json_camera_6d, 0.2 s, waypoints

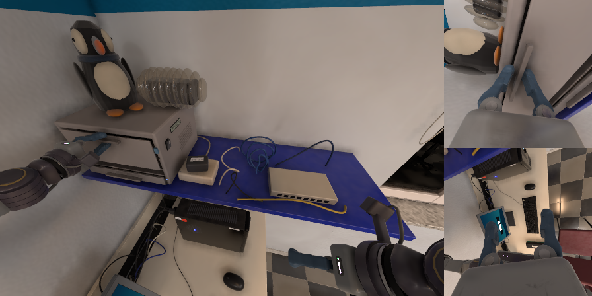R 162 195 247, -22 51 83, 95 31 6, 72. L -340 -20 421, 21 -54 82, -2 83 55, 13. Base. Camera 1009, 0 -79 -62
{"right": {"position": [0.162, 0.195, 0.247], "rotation": [0.223, -0.801, 0.556, 0.950, 0.307, 0.061], "gripper": 0.072}, "left": {"position": [-0.340, -0.020, 0.421], "rotation": [0.978, 0.131, -0.165, -0.019, 0.834, 0.551], "gripper": 0.013}, "base": [0.000, 0.000, 0.000]}

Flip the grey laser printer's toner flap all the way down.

{"right": {"position": [0.162, 0.195, 0.246], "rotation": [0.223, -0.801, 0.556, 0.950, 0.307, 0.061], "gripper": 0.072}, "left": {"position": [-0.340, -0.019, 0.422], "rotation": [0.977, 0.131, -0.166, -0.019, 0.837, 0.548], "gripper": 0.000}, "base": [0.000, 0.000, 0.000]}
